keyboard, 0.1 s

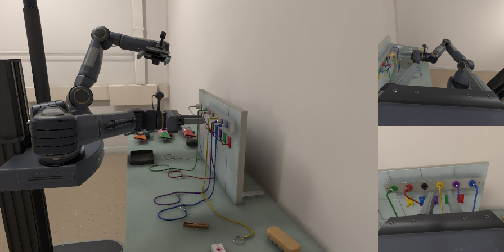R 38 225 903, 98 4 22, 22 -2 -98, 30. L -162 27 1205, -11 21 -97, -97 -21 7, 110. Camera 488, 0 27 96, 100 -1 0

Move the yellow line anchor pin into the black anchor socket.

R> w1
